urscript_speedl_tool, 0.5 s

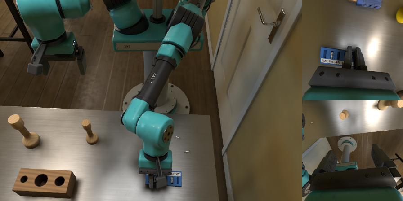R -244 483 485, 0 100 0, -100 0 -1, 94. L 7 745 257, -2 89 -45, -100 0 5, 9. Camera 773, 0 79 61, 100 1 0

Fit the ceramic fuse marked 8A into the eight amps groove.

speedl(in_tool([0.000, 0.000, 0.000, 0.00, 0.00, 0.00]), a=5) # right
rq_move(0) # right
speedl(in_tool([0.030, 0.000, -0.059, 0.00, 0.00, 0.00]), a=5) # left
rq_move(230) # left
